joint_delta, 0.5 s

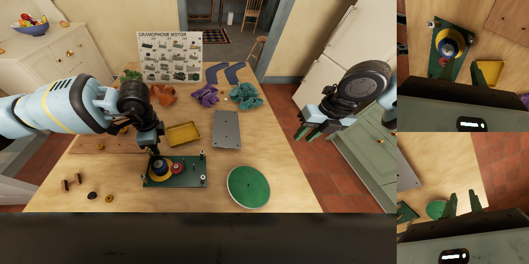R joints 119 69 -94 114 92 -90 54, 442 -359 165, 0 0 -100, -16 -99 0, 28. L joints 109 40 -89 117 -95 90 -5, 431 150 126, 1 0 -100, 99 13 1, 38. Torso joints 429. Base. Head 0 52. Camera 177 0 532, 62 0 -79, 0 -100 0

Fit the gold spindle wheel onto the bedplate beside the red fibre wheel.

L484585505370494480250507 B500500500
